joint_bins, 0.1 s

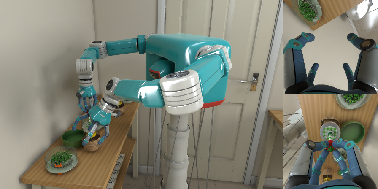R joints 80 34 -77 91 84 -85 148, 461 -90 1067, 1 -1 -100, 24 -97 1, 16, tips 0 -14 122, 14 0 123, 0 15 123, -15 0 122. L joints 72 55 -81 117 -133 65 -111, 500 167 1076, 55 -14 -83, -78 28 -56, 93, tips 0 53 123, 52 0 123, 0 -53 123, -53 0 123. Torso joints 609. Base. Camera 564 886 1492, -34 -87 -35, -93 37 0

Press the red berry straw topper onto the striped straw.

128 128 128 128 128 128 128 2 128 128 128 128 128 128 128 128 128 128 128 128 128 128 128 128 128 128 128 187 128 128 128 128 128 128 128 128 128 128 128 128 128 128 128 128
